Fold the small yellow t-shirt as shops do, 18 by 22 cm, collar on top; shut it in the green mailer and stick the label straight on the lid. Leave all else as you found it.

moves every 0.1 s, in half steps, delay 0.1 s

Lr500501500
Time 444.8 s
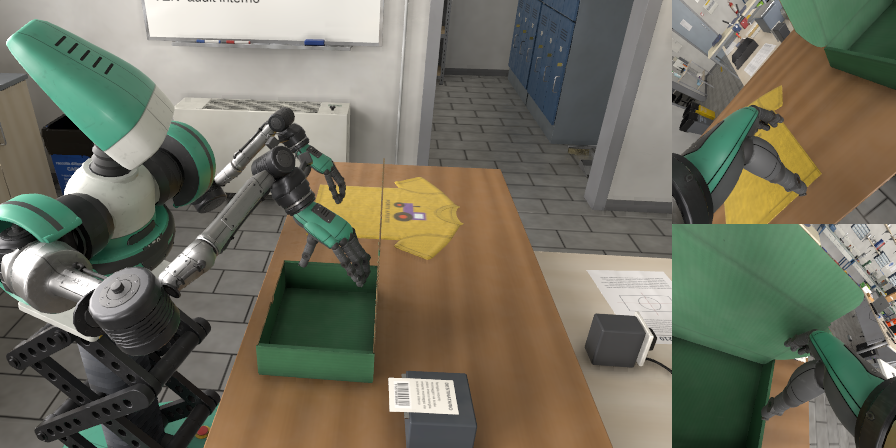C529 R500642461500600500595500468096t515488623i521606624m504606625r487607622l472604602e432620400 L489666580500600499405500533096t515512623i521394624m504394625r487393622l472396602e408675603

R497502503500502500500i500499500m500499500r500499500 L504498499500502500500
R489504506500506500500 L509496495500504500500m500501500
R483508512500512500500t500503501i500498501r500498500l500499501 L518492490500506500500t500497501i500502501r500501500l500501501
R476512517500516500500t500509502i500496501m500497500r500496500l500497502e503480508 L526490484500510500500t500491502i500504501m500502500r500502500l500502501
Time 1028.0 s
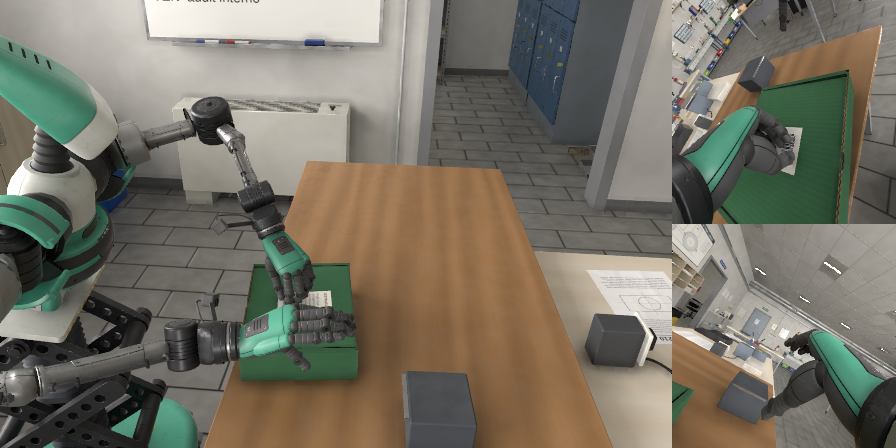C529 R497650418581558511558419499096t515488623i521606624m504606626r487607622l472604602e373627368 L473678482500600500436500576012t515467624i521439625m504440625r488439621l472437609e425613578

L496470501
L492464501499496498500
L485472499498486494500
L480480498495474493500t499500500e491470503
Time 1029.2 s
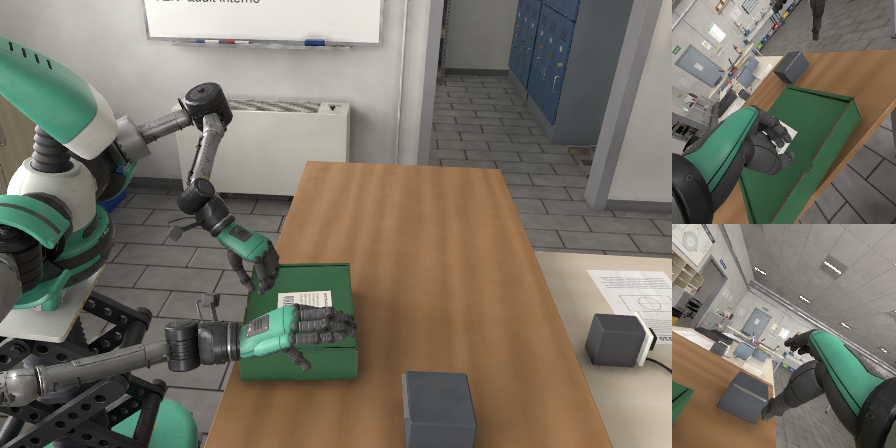C529 R498650418581558511558419499096t515488623i521606624m504606626r487607622l472604602e373627368 L458670480516599496410516541012t515467624i521439625m504440625r488439621l472437609e423604576

L450510496495470491500
L448516497495470491500
L451520498495468491500
L460524499497470491500e513506440
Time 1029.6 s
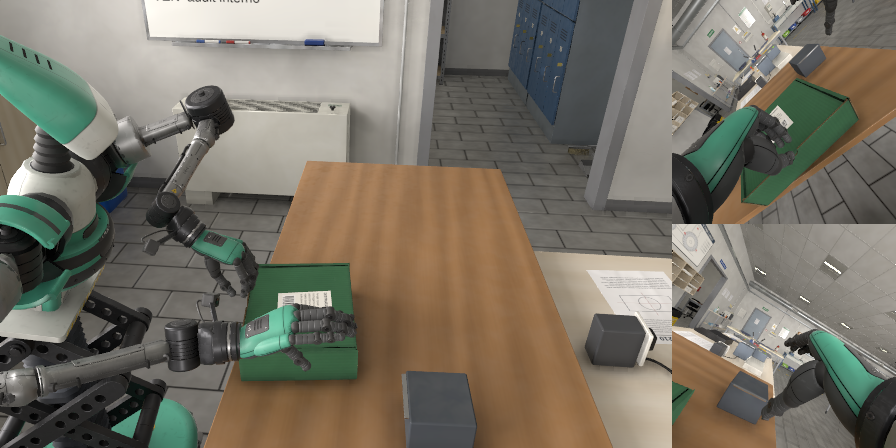C529 R498650418581558511558419499096t515488623i521606624m504606626r487607622l472604602e373627368 L448672479523597497405523520012t515467624i521439625m504440625r488439621l472437609e426604568

L474532498497476491500
L489538498497482492500
L496548499499486496500
L500550500
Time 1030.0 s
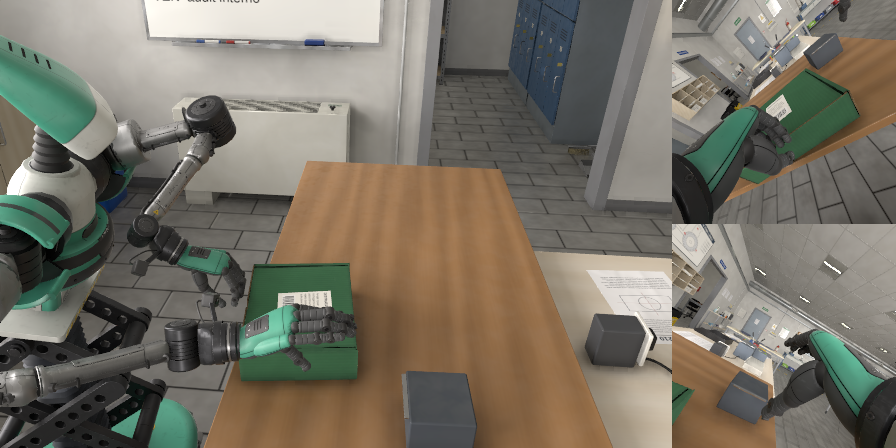C529 R498650418581558511558419499096t515488623i521606624m504606626r487607622l472604602e373627368 L444678479529596499404529503012t515467624i521439625m504440625r488439621l472437609e428606557

L500546500500496500500e506520481
L501534502
L500518500
hold
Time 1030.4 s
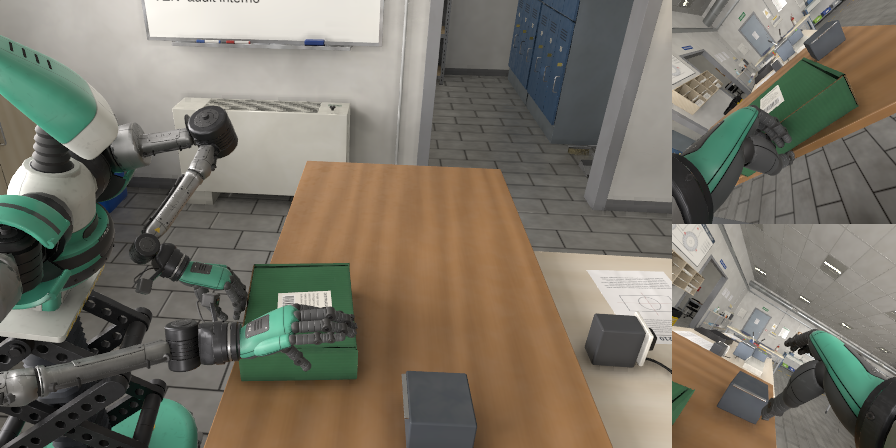C529 R498650418581558511558419499096t515488623i521606624m504606626r487607622l472604602e373627368 L444687479530596500404530500012t515467624i521439625m504440625r488439621l472437609e430611553

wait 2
L501500502
L504502501
L506504500
L509506501
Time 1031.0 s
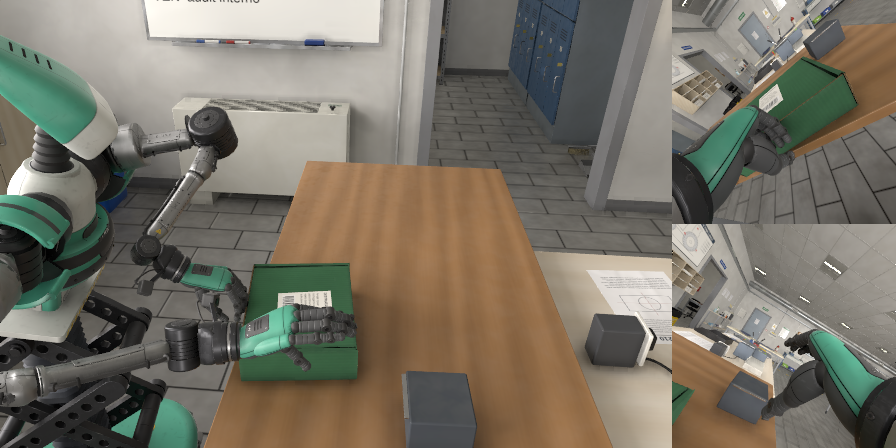C529 R498650418581558511558419499096t515488623i521606624m504606626r487607622l472604602e373627368 L444688479529596500404529500012t515467624i521439625m504440625r488439621l472437609e430612553

L513504500
L515504501
L517502500499502498500
L518502502m499498501
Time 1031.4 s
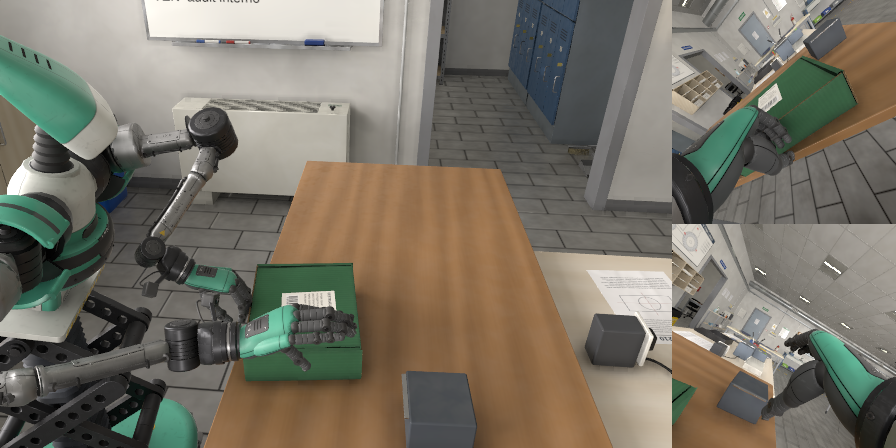C529 R497650418581558511558419499096t515488623i521606624m504606626r487607622l472604602e373627368 L447689479530596500404530500012t515467624i521439625m504441625r488439621l472437609e430612553

L518500502499504498500
L518500502
L517500500499504498500m500498501
L517500500499504498500
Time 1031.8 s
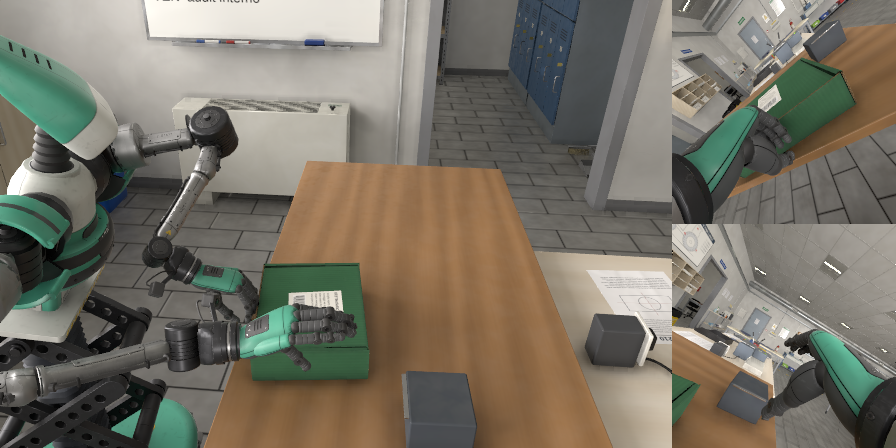C529 R498650418581558511558419499096t515488623i521606624m504606626r487607622l472604602e373627368 L450689479531595499405531502012t515467624i521439625m504440625r488439621l472437609e430612555

L518500502500504500500
L520500502500504500500e500508513
L520500502499504498500m500498500e501514516
L518500502499504498500e501518516
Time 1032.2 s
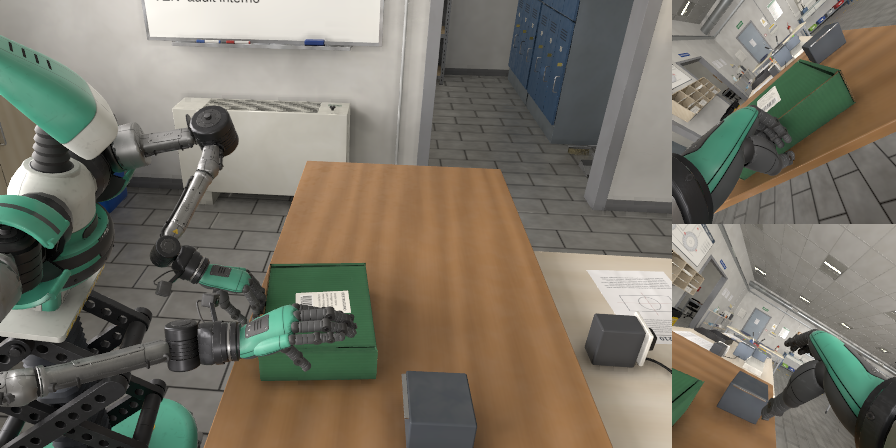C529 R498650418581558511558419499096t515488623i521606624m504606626r487607622l472604602e373627368 L454689479532595498405532505012t515467624i521439625m504440626r488439621l472437609e430613557

L518500504499504498500
L516500503
L511500502500502500500
L508500499
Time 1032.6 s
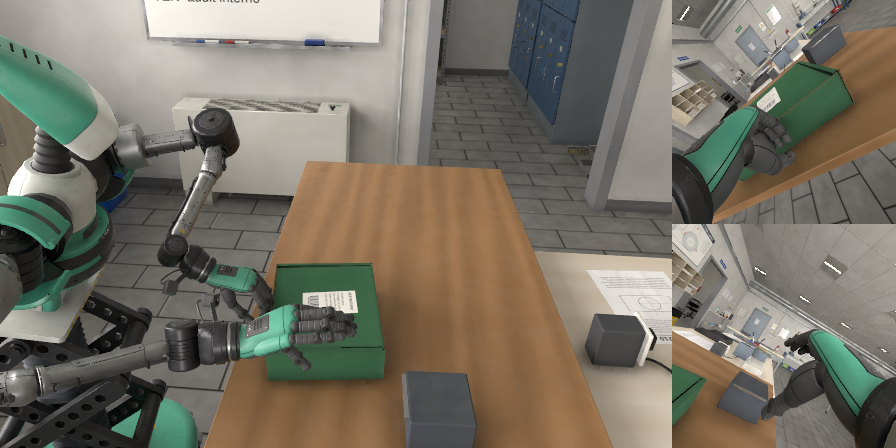C529 R498650418581558511558419499096t515488623i521606624m504606626r487607622l472604602e373627368 L457689480533594497406533507012t515467624i521439625m504440625r488439621l472437609e430615560

hold
hold
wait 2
L496498501
L490498501
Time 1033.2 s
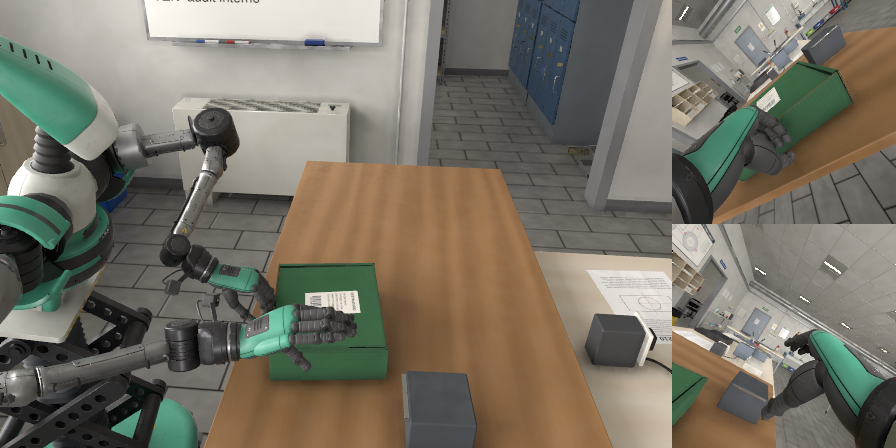C529 R498650418581558511558419499096t515488623i521606624m504606626r487607622l472604602e373627368 L458689480532595497406533508013t515467624i521439625m504439625r488439621l472437609e430615561

L484496503m500501500
L482494504
L487488506
L490482508500502500500t500501500i500499500m500499500l500499500
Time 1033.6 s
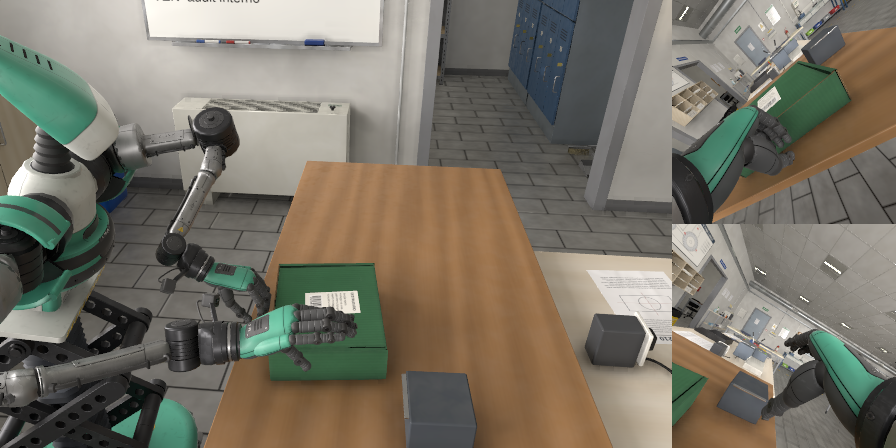C529 R498650418581558511558419499096t515488623i521606624m504606626r487607622l472604602e373627368 L456688480532595497406533508013t515467624i521439625m504439625r488439621l472437609e430615561

L496472512499504498500m500499500
L499462515t500502500r500499500e490472525
L500454519500504500500i500499500m500499500e485466531
L499450522i500498500m500499500r500498500l500499500e483466538
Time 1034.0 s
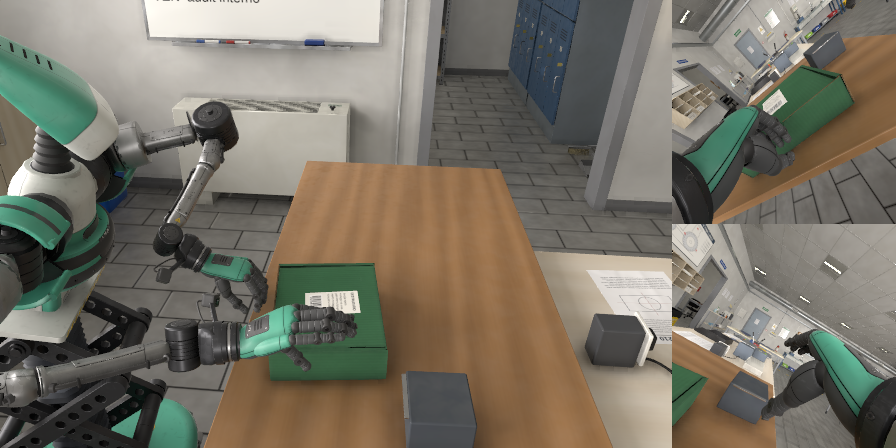C529 R498650418581558511558419499096t515488623i521606624m504606626r487607622l472604602e373627368 L455683483533594496406533509014t515468624i521439625m504438625r488438621l472436609e429611565

L500450523500504500500e482470538
L502452525502504499500t500503500i500497500m500497500r500497500l500497500
L503458527502504499500
L503464527500504500500i500498500m500497500r500498500l500497500
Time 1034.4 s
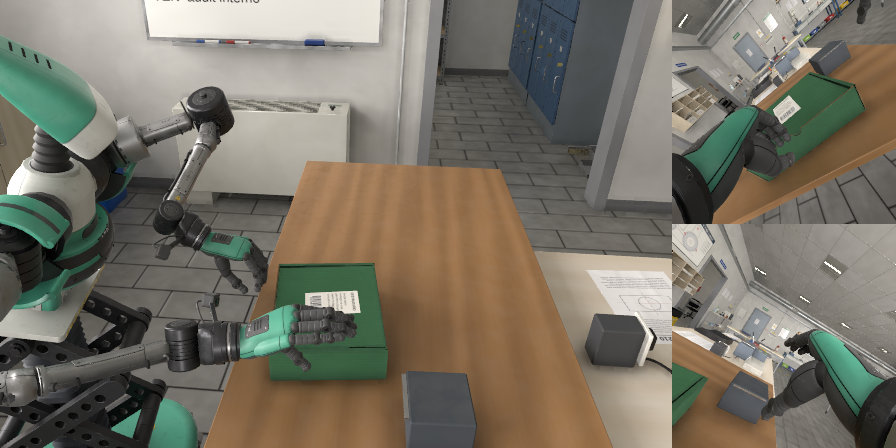C529 R498650418581558511558419499096t515488623i521606624m504606626r487607622l472604602e373627368 L455673487533594495407533512018t515469624i521437625m504437625r488436621l472435609e425605573

L507470532t501504500i500497500m500496500r500496500l500496500
L512472534500502500500t501503500m500497500r500497500l500497500
L516474539500502500500t500505500i500495500m500495500r500495500l500495500
L519476542500504500500t500502500i500498500m500498500r500498500l500498500e467488550
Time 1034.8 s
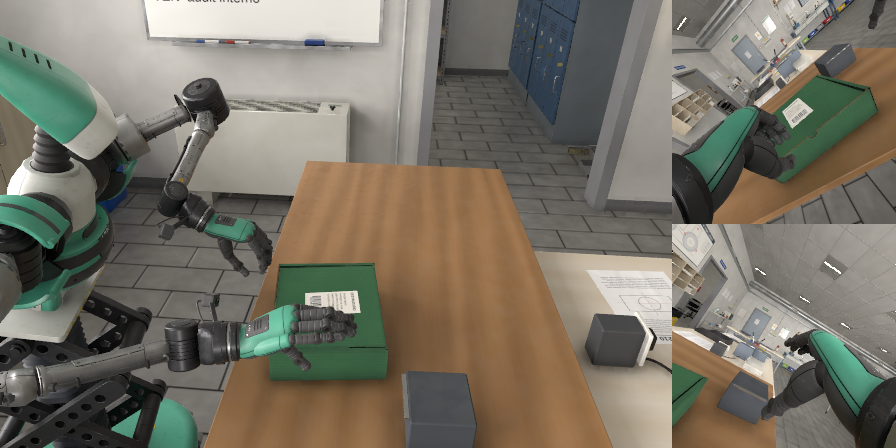C529 R498650418581558511558419499096t515488623i521606624m504606626r487607622l472604602e373627368 L456666494533594495407533514026t515473624i521433625m504433625r488432621l472430609e420602582

L522476545t500506500i500494500m500494500r500494500l500494500
L525476546500502500500t500502500i500498500m500498500r500498500l500498500
L529478547500502500500t500507500i500493500m500494500r500493500l500493500
L530480551t500502500i500498500m500498500r500498500l501498500
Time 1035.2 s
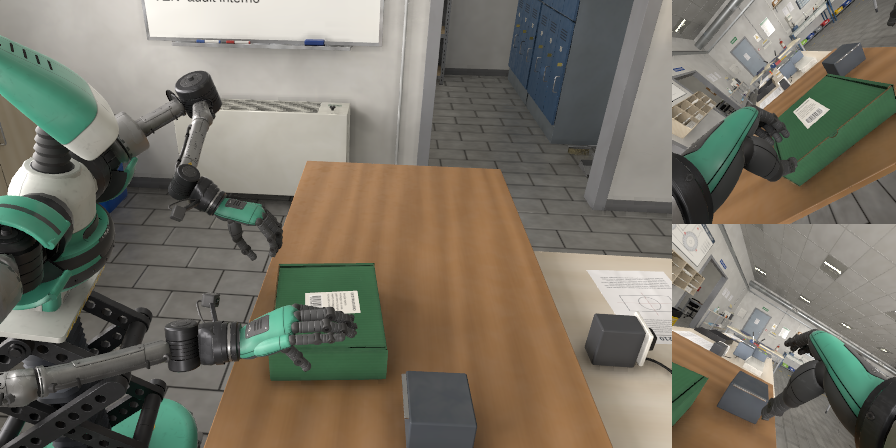C529 R498650418581558511558419499096t515488623i521606624m504606626r487607622l472604602e373627368 L461661502533594494407533516035t515478624i521428625m504428625r488427621l472425609e413601592

L532482550500502500500t500507500i500493500m500493500r500493500l501494500
L532482550499504498500t500502500i500498500m500498500r500499500l500499500e460504544
L530482551t500507500i500493500m500494500r500494500l500494500
L530480551502502499500t500502500i500499500m500499500r500499500l500498500
